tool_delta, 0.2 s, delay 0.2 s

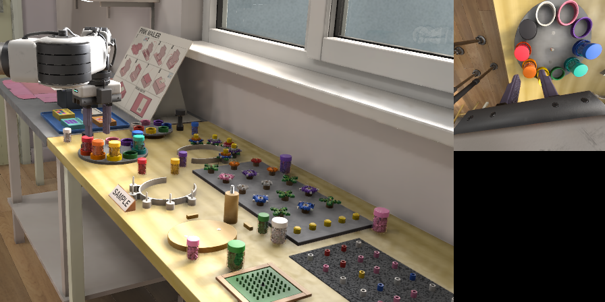R -307 406 1379, -1 100 -1, 74 1 67, 39. Base. Camera 488, 2 31 95, 100 -5 0

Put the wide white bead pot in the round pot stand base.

R500500500 B513501480
